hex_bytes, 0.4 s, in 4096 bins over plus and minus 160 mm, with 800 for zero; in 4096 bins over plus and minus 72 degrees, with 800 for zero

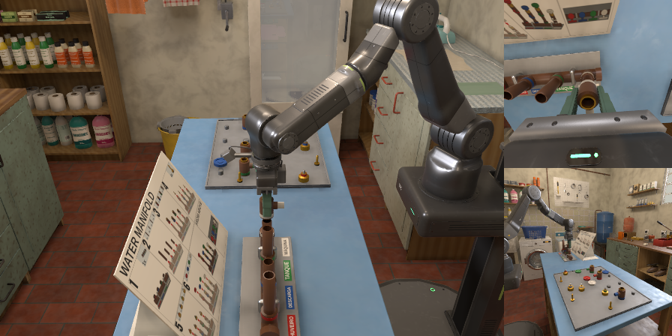R 20 649 875, 0 100 0, 1 0 100, 34. Base. Camera 791, -1 52 85, 100 3 0

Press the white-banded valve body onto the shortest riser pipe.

8007F4913800800800C6F800800800
